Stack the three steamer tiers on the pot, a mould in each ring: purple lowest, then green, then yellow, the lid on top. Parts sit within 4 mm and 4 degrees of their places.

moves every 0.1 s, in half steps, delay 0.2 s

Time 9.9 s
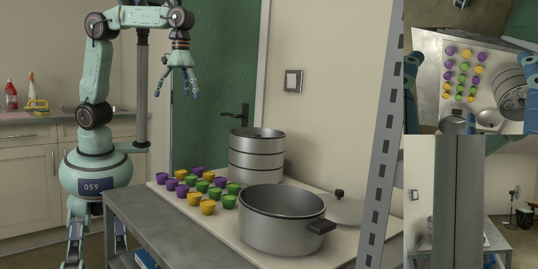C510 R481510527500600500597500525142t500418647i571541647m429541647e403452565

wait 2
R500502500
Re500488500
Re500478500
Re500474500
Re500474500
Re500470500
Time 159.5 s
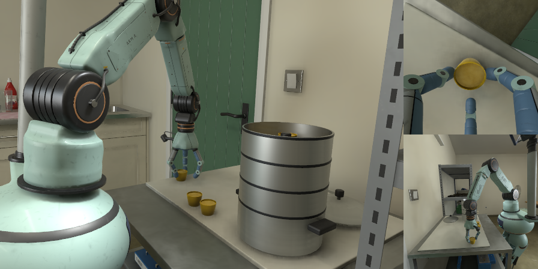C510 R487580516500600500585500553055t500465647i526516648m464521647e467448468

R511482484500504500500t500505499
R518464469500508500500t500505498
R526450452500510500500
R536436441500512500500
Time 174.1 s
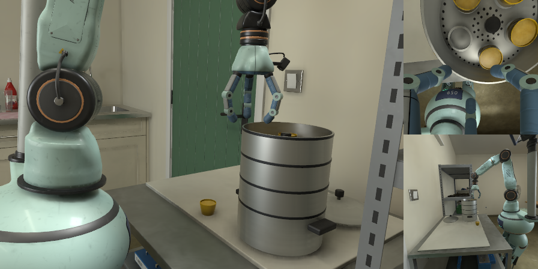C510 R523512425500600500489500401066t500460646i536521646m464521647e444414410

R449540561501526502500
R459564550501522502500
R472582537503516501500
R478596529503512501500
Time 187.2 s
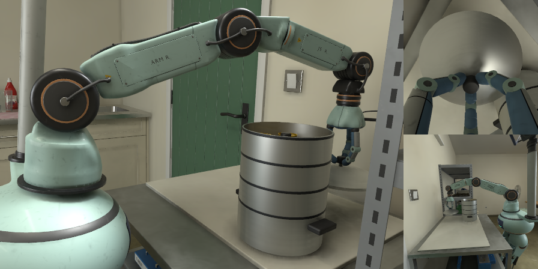C510 R597541457501600500427501432017t500484646i515508646m486508646e514468430

R488392493
R487390491
R486396490
R482402488
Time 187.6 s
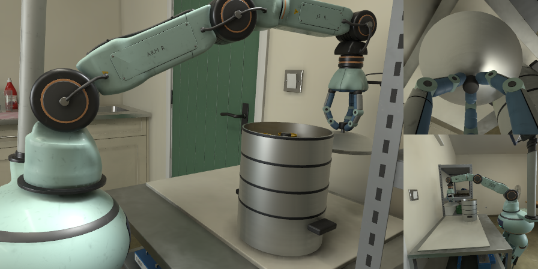C510 R594517455501600500427501432017t500484646i515508646m486509646e511462429

R468422480
R452444469
R435470459
R425494451
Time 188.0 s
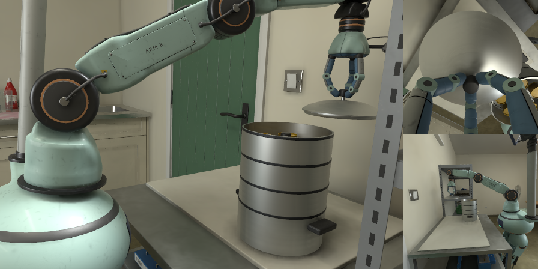C510 R589498451501600500427500431017t500484646i515508646m486508646e505452426

R418508446
R413512442
R409514440
R408514443
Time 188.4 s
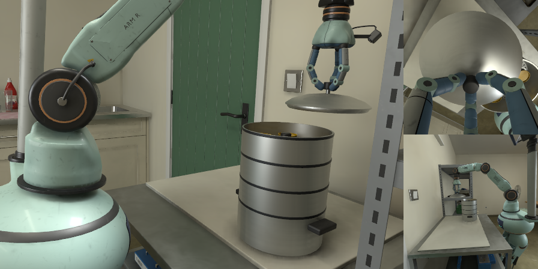C510 R572497440501600500427501432017t500484646i515508646m486508646e485431419

R416516447499498503500
R430514455
R451512468
R470508479
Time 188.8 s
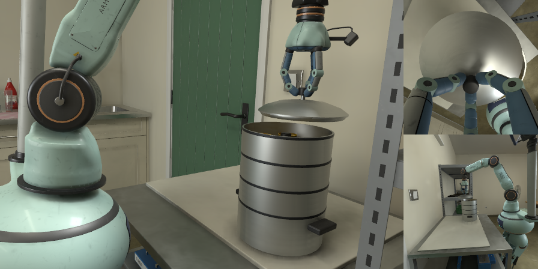C510 R554501428501600500428501431017t500484646i515508646m486509646e468421413

R486504490
R496500498
hold
hold
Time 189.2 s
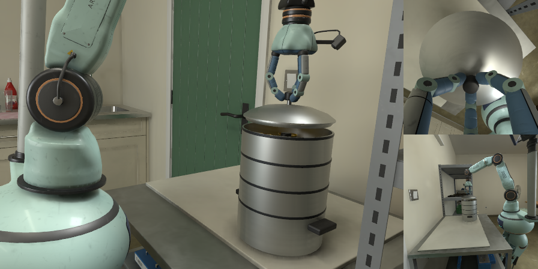C510 R548503424500600500428500431017t500484646i515508646m486509646e464419412

R500506500
R499514498m524485484
R499518498
R500516500
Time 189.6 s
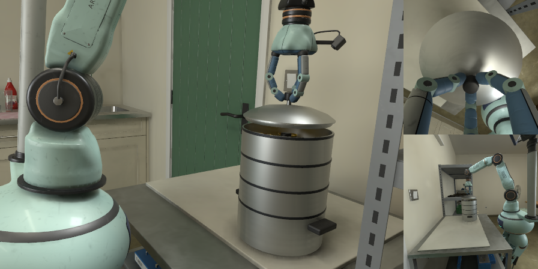C510 R548504424500600500428500431017t500484646i515508646m486509646e465420412

R500514500
R500512500
R500510500
R498508501
